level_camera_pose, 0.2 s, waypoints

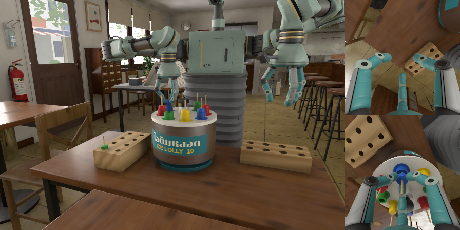R -15 173 917, 0 100 0, 100 0 9, 20, tips 0 -19 146, 15 9 146, -16 9 146. L 316 121 634, 0 100 0, -78 0 63, 56, tips 0 36 147, 31 -18 147, -31 -18 147. Base. Camera 1129, 0 25 97, 100 1 0
R496543479500600500600500509020t500500500i500500500m500500500 L579530409500600500422500563056t500500500i500500500m500500500 B500500500

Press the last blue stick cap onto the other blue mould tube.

R496547479500600500600500509005t500514493i483490490m518490489
